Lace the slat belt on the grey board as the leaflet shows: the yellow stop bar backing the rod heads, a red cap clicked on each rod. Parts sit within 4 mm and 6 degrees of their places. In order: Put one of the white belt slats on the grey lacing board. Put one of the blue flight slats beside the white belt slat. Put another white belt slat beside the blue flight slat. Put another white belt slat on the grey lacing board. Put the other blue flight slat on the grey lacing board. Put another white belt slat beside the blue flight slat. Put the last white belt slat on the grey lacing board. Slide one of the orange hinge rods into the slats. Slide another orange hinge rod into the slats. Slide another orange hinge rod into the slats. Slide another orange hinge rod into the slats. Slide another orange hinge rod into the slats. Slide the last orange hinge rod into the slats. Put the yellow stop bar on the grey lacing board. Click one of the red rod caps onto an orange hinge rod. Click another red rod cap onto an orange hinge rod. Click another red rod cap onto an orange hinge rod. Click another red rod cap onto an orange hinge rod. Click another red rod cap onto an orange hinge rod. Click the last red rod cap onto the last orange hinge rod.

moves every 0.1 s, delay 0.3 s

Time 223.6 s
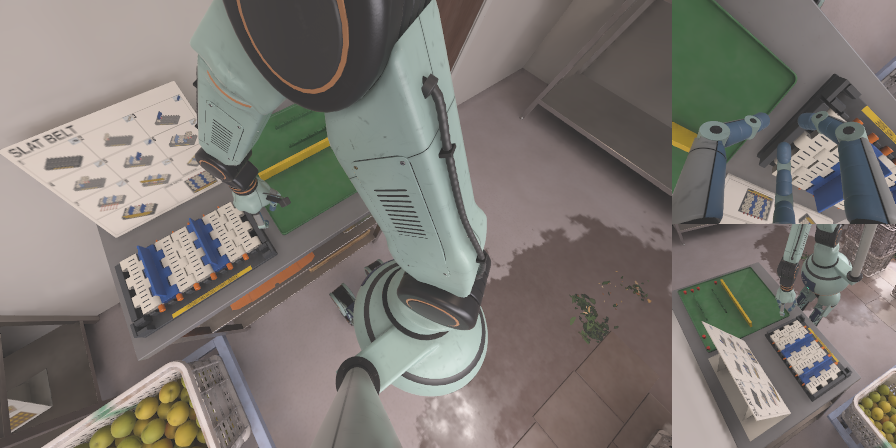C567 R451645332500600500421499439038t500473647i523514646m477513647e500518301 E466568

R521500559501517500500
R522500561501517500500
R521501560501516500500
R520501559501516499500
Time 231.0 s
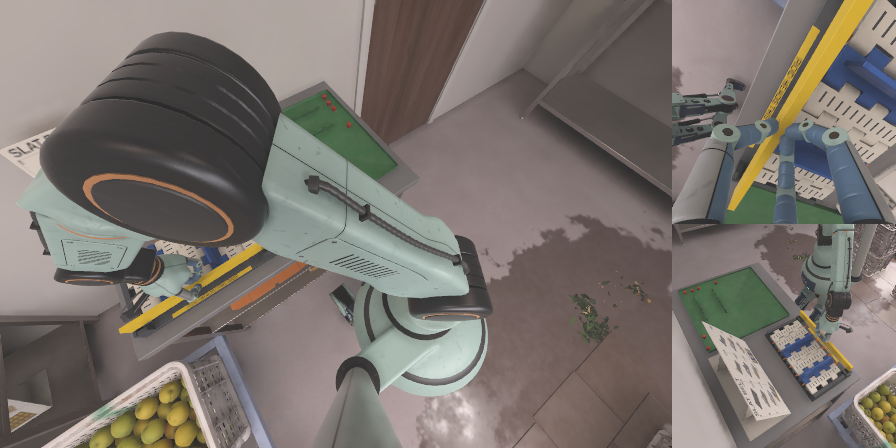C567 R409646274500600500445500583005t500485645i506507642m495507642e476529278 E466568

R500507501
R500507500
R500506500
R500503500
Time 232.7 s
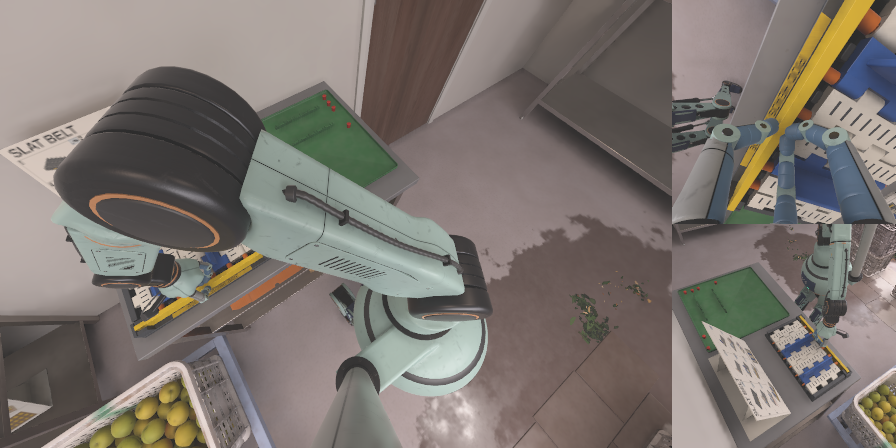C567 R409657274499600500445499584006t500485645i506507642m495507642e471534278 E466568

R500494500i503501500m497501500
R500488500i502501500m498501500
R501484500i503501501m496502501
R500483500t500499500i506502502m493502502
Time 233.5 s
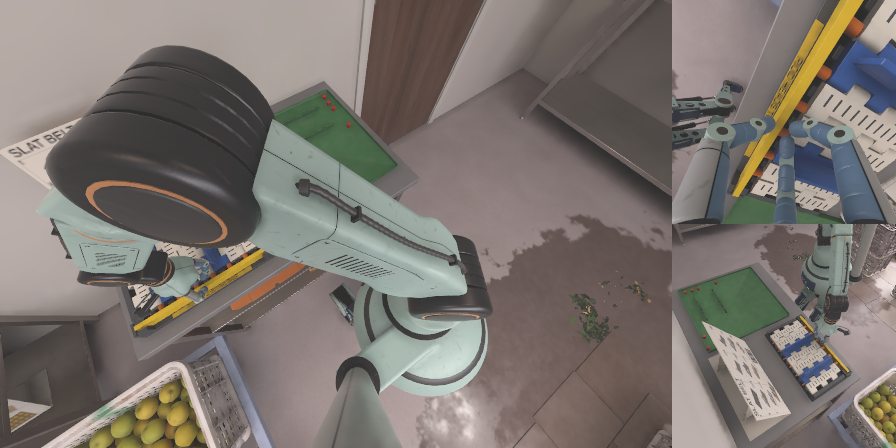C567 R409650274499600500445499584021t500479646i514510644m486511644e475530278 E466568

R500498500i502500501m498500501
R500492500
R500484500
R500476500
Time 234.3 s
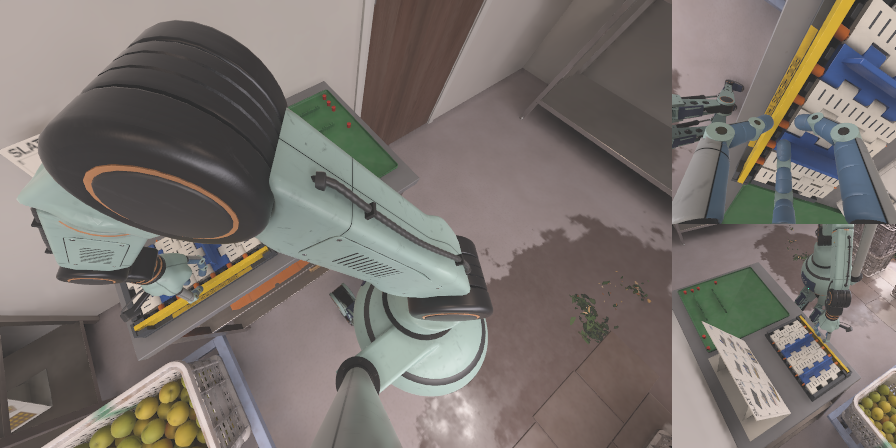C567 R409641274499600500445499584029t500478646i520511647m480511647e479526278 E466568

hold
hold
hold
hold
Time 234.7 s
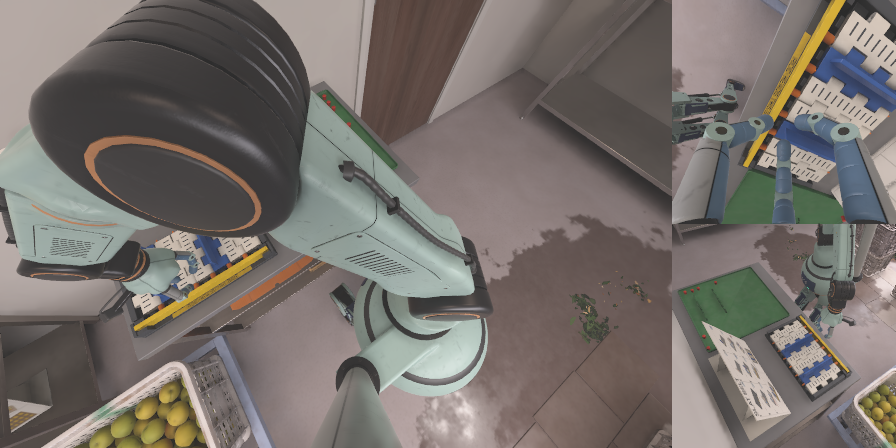C567 R409635274499600500445499584029t500478646i520511647m480511647e482523278 E466568

B501502500
B504506501
B509512501
B514519502
B518524502
B521528502
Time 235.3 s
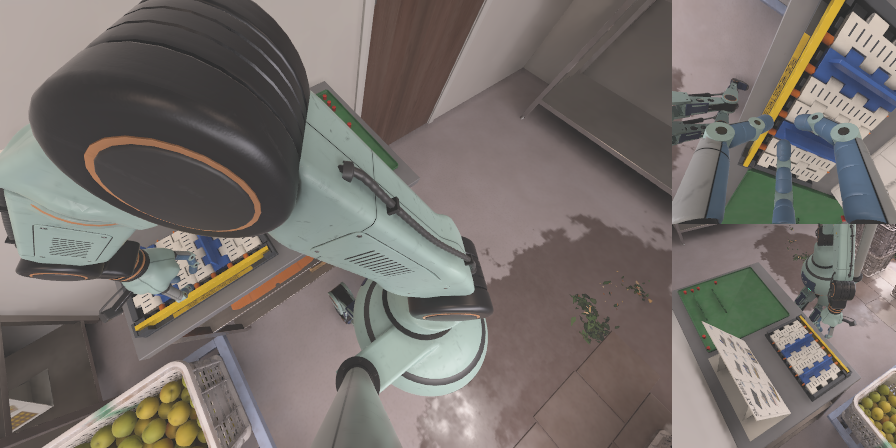C567 R409634274499600500445499584029t500478646i520511647m480511647e480524278 E466568

B523532502
B525534503
B526535503
B525534503
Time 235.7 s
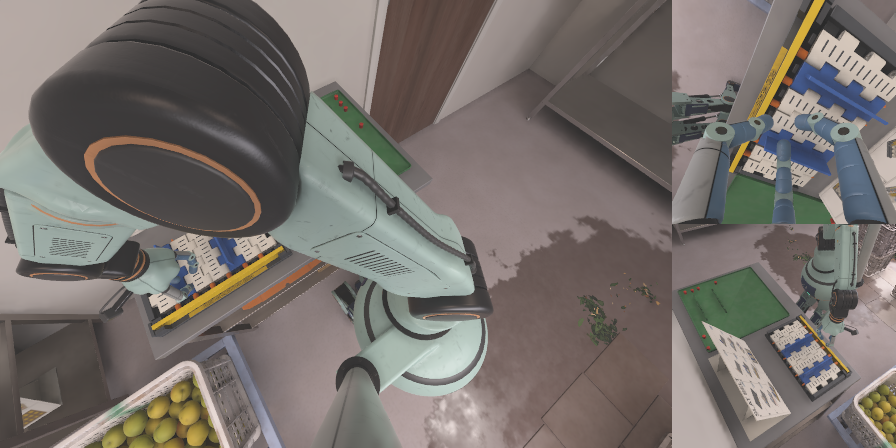C567 R409635274499600500445499584029t500478646i520511647m480511647e479524278 E466568

B524533503
B522530503
B519525502
B515520501
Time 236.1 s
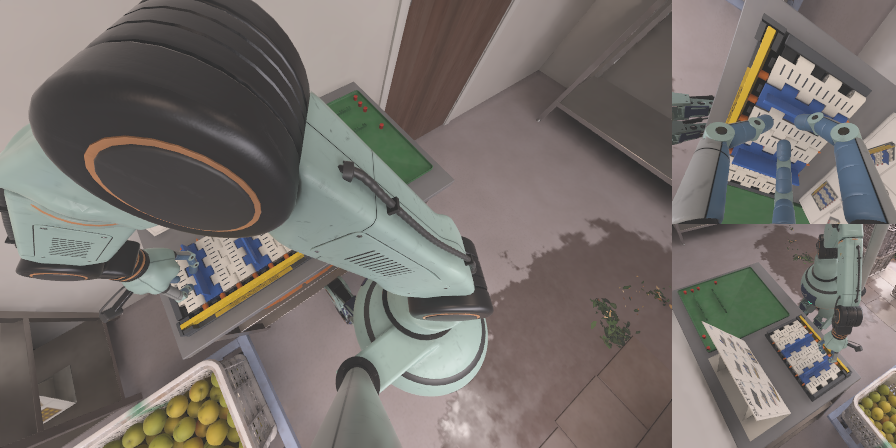C567 R409635274499600500445499584029t500478646i520511647m480511647e480524278 E466568

B511515501
B506509501
hold
hold
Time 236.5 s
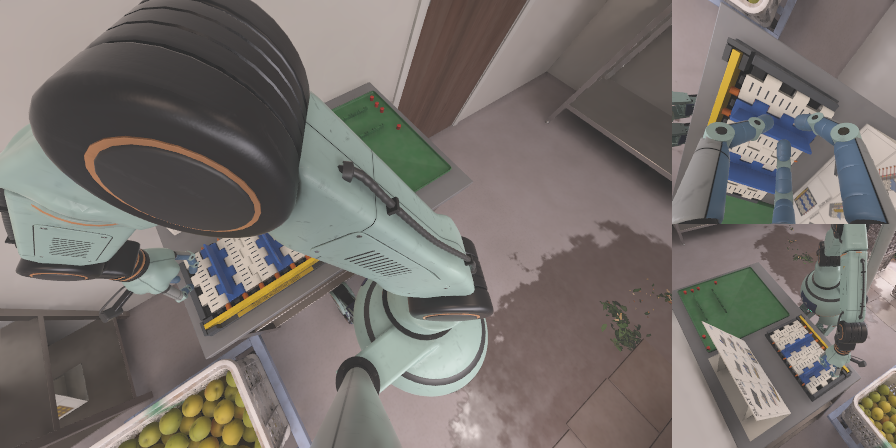C567 R409635274499600500445499584029t500478646i520511647m480511647e482524278 E466568

hold
hold
hold
R507497507501497499500t500501500i499499500m501500500
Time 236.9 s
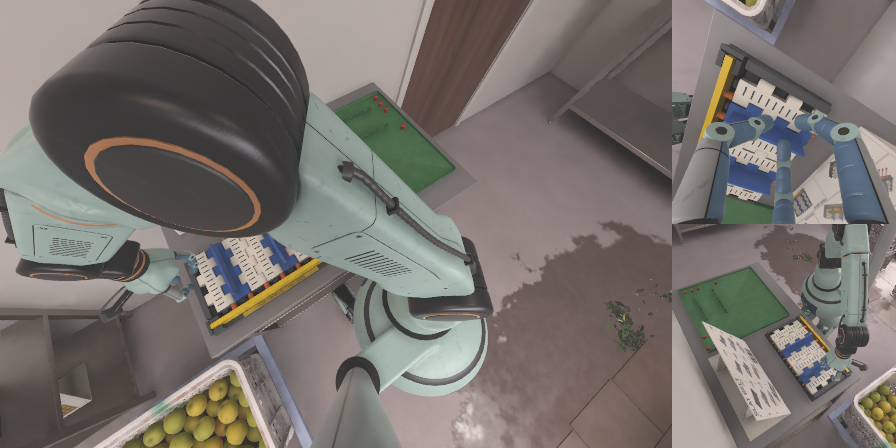C567 R409635274499600500445499584029t500478646i520511647m480511647e481524278 E466568

R517494516503494498500
R528496527504490497500
R537499536505486496500
R542500541506484494500
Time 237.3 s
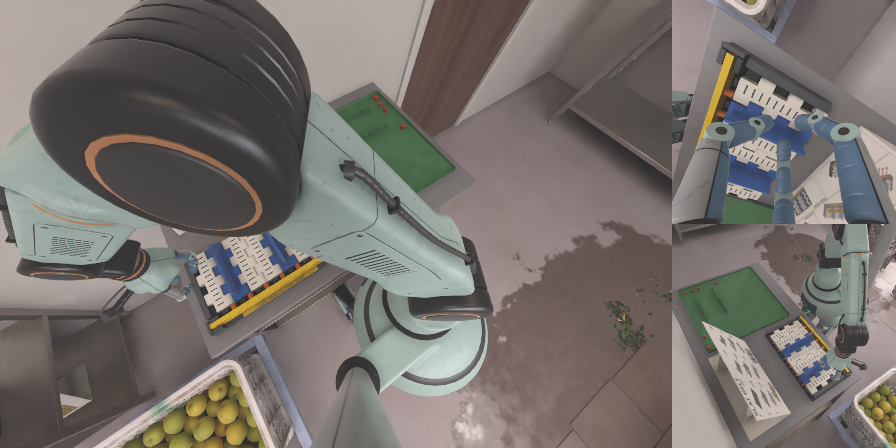C567 R412634277500600501443499582028t500478646i519511647m481511647e484522279 E466568

R544499542507483493500
R544500542506483493500
R545500543506483492500
R545500544506484492500
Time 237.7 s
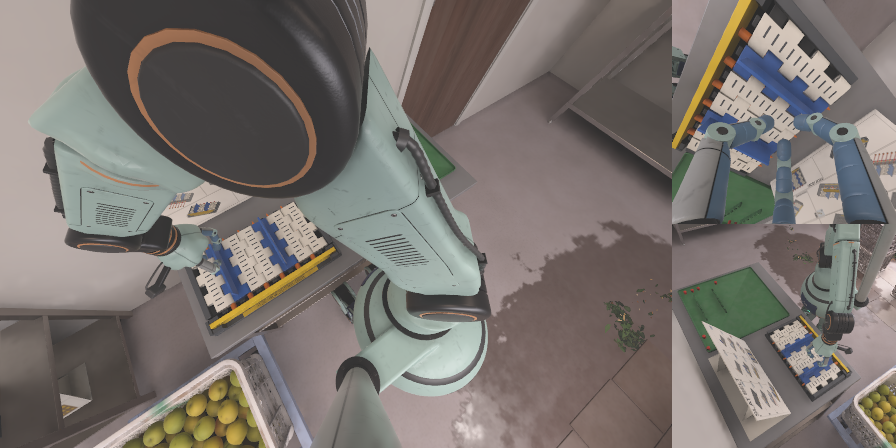C567 R428633292505599509427497568027t500479646i519510647m481511647e493516284 E466568

R544500542506484492500
R544500542505484491500
R544500543505484490500
R545500544505484490500
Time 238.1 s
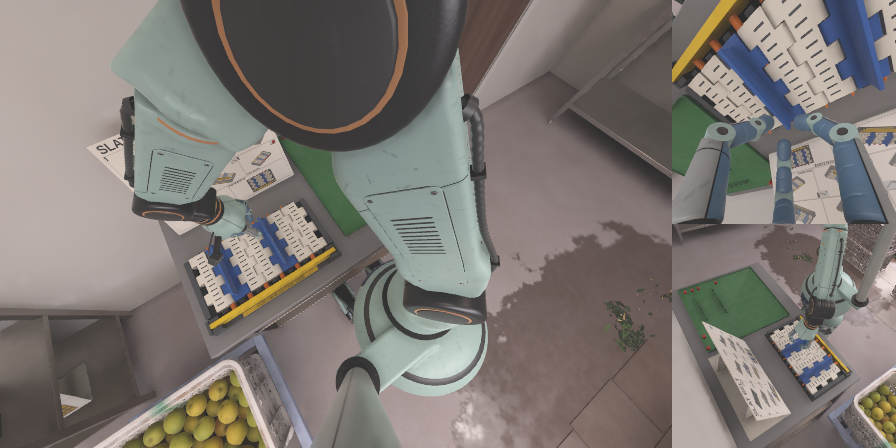C567 R448633311512597519412501548027t500479646i519510647m481511647e503512288 E466568

R544500544505484490500
R544500543505485489500
R544500543504485489500
R544500543504485489500
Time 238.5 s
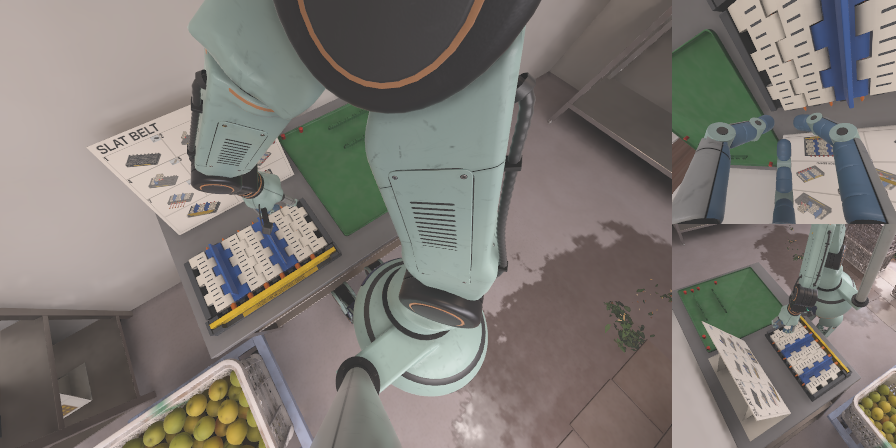C567 R470633332519593530403513522027t500479646i519510647m481511647e510509292 E466568

R545500543504485488500
R545500543504485488500
R544500543503485487500
R544500543503486487500
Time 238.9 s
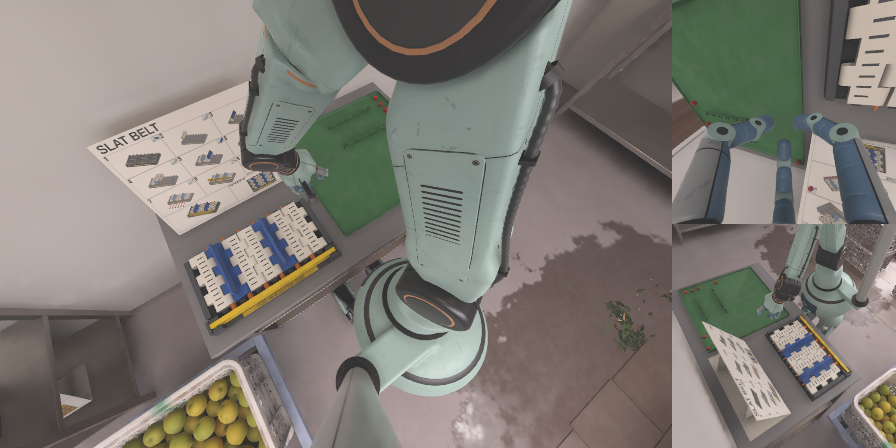C567 R487633349525589538403526504027t500479646i519510647m481511647e515509295 E466568

R545500544503486487500
R545500544503487486500
R544500543502487486500
R544500543502487486500
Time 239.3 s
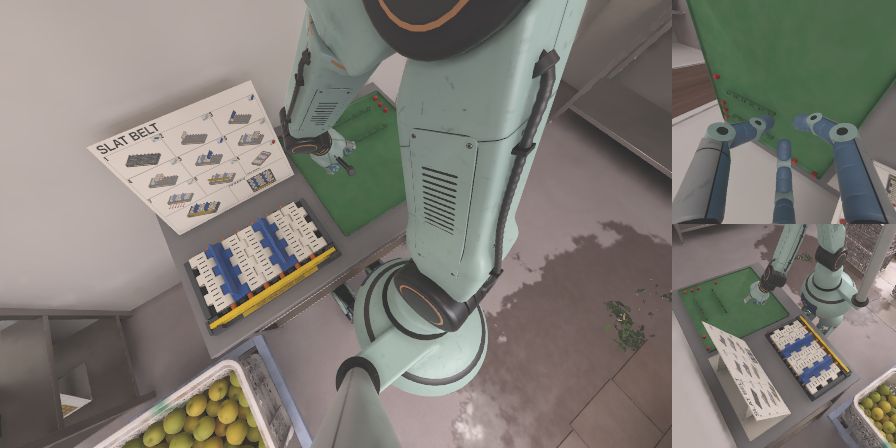C567 R509633370532582548413545482027t500479646i519510647m481511647e518510302 E466568

R544500543502488486500
R545500544502488485500
R544500544501488485500
R545502543501488485500
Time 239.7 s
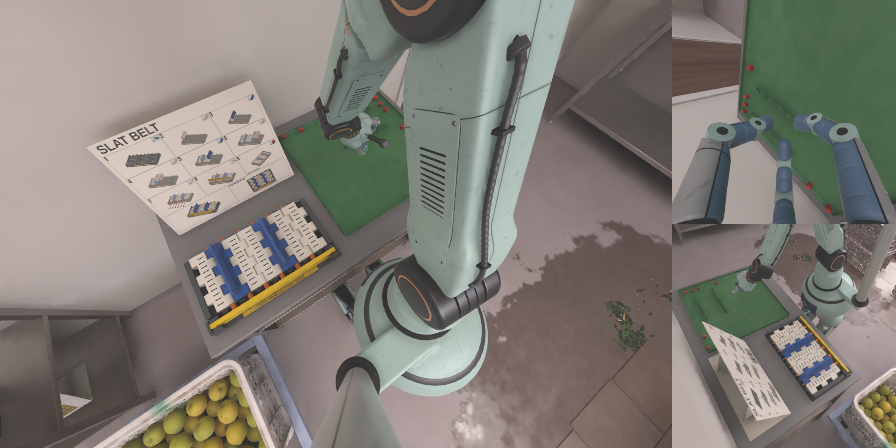C567 R526633386537575555426560468027t500479646i519510647m481511647e521513311 E466568

R545505543501489484500
R541515541501490485500
R537527537501491486500
R527541527501493490500
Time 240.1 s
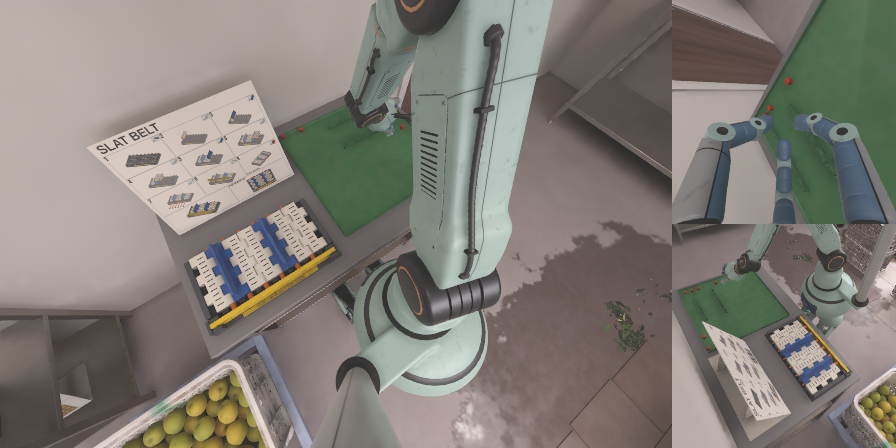C567 R546634405542566562448574457027t500479646i519510647m481511647e527520323 E466568

R517550517501496494500
R508544508501498497500
R502531502
R500518500
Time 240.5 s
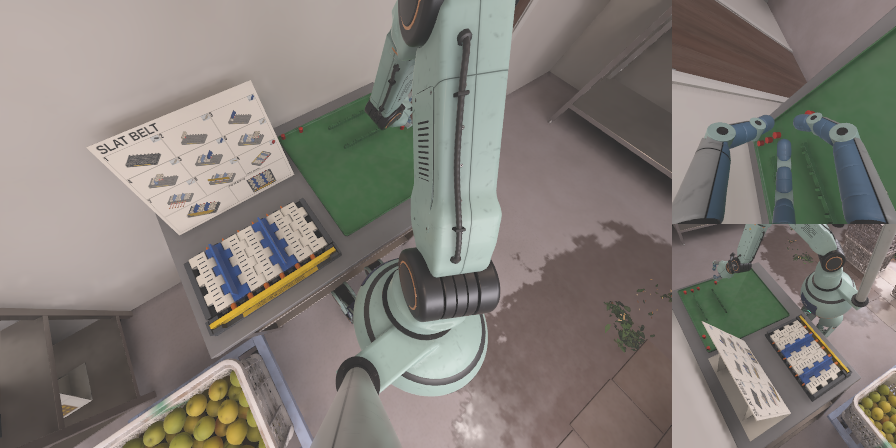C567 R560647419545559567466581452027t500479646i519510647m481511647e530535340 E466568

R499508500
R500503500
hold
hold
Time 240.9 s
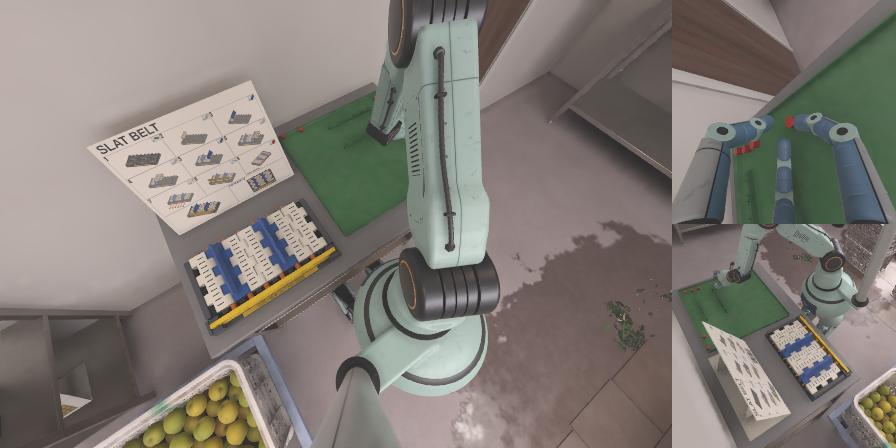C567 R561659420545558568468582452027t500479646i519510647m481511647e530543345 E466568

hold
R502503504
R505505508
R507506510
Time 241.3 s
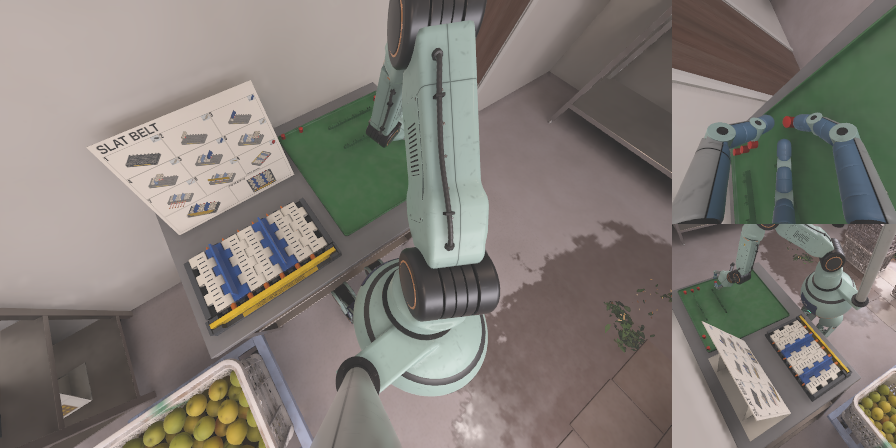C567 R561659420545557568468582452027t500479646i519510647m481511647e530543345 E466568

R506506509
R503504505
R501502502
hold
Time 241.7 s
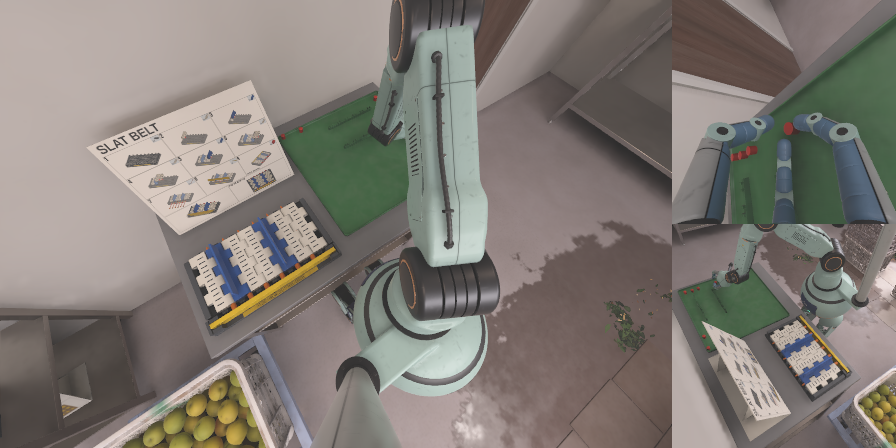C567 R564661424545557568468582452027t500479646i519510647m481511647e532546347 E466568

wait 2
Rt500505500i495498500m505497500
hold
Rt500505500i495498500m505497500
Rt500505500i495497500m505497500
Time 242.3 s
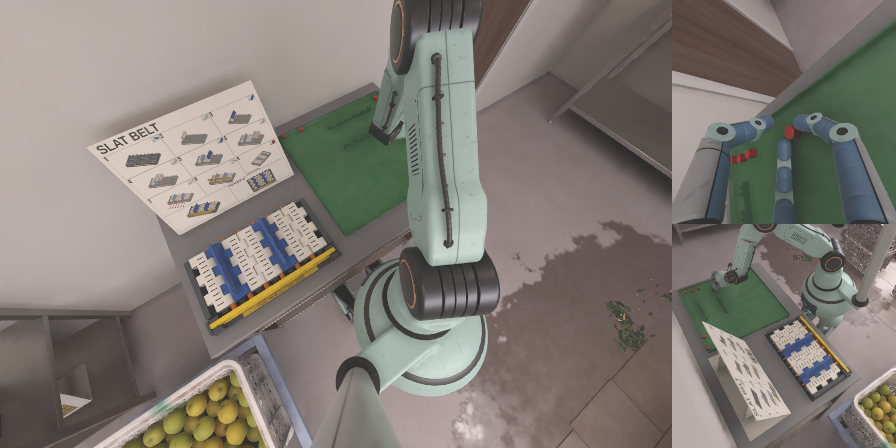C567 R564662424545557568468582452025t500480646i518510647m482511647e532546348 E466568

Rt500505500i499499499m501500499
Rt500505500i500500499
Rt500505500
Rt500505500
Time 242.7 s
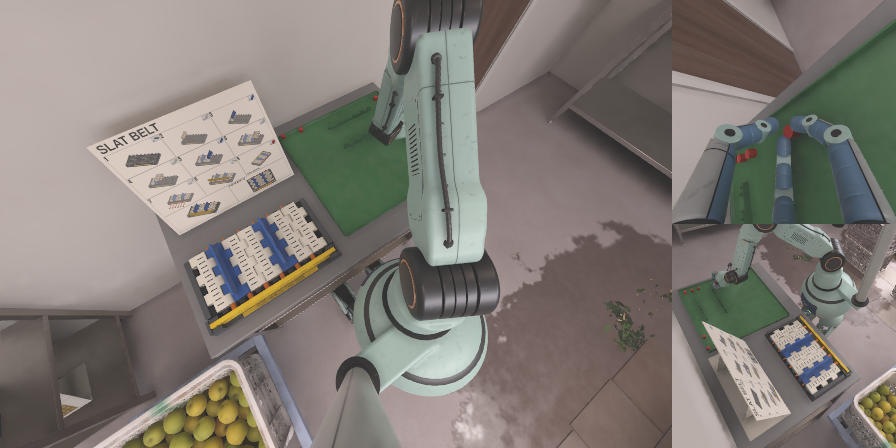C567 R564662424545557568468582452015t500487647i514508648m486508648e532546348 E466568

Rt500505500
Rt500505500
Rt500502498i496498498m504498498
Rt500504497i491495496m508495496
